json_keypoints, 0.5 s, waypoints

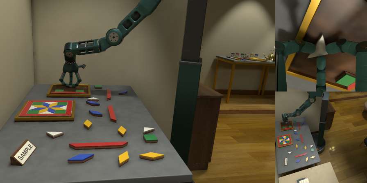R 577 23 17, 0 0 -100, -44 90 0, 22, tips 0 -20 136, 16 9 136, -16 9 136. Base. Camera -149 1350 419, 22 -94 -27, -97 -24 7
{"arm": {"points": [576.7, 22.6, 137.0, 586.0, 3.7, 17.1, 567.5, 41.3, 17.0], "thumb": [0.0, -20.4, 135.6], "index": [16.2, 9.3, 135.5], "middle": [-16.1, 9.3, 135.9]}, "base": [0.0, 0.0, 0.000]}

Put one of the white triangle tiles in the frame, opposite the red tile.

{"arm": {"points": [576.7, 22.5, 136.6, 587.6, 1.2, 16.5, 566.2, 44.2, 16.6], "thumb": [0.0, -23.7, 135.9], "index": [19.3, 11.4, 135.6], "middle": [-19.2, 11.3, 136.1]}, "base": [0.2, 0.0, 0.000]}
